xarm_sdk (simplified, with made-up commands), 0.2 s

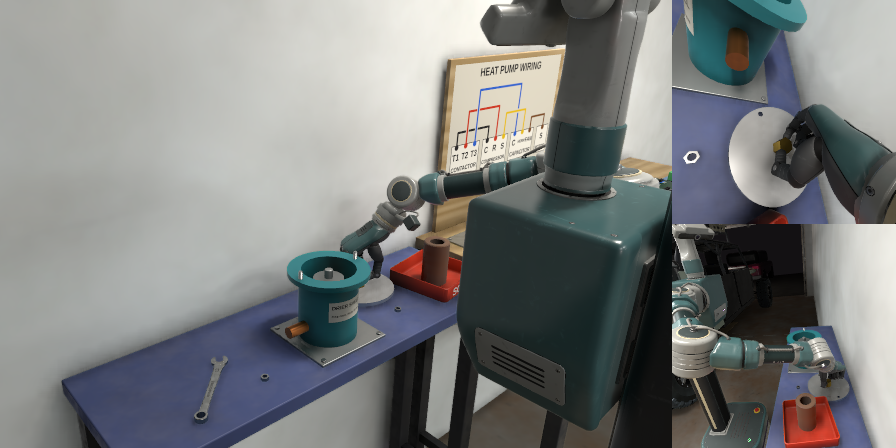R 590 -240 802, -1 -1 -100, 55 84 -1, 8, tips 18 30 107, 18 62 109, 7 44 67, -10 40 59, -21 40 54. Camera -198 606 1407, 66 -65 -38, -69 -72 2
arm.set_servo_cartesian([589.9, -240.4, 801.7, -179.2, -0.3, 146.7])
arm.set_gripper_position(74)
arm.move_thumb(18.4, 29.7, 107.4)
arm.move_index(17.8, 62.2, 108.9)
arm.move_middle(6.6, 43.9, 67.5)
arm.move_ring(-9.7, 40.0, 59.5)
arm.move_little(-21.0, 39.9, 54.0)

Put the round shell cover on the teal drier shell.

arm.set_servo_cartesian([590.5, -240.0, 846.5, -179.5, -0.1, 146.5])
arm.set_gripper_position(0)
arm.move_thumb(20.2, 51.7, 93.4)
arm.move_index(22.9, 40.6, 94.6)
arm.move_middle(6.6, 43.9, 64.9)
arm.move_ring(-9.7, 41.0, 56.9)
arm.move_little(-20.8, 39.9, 53.0)
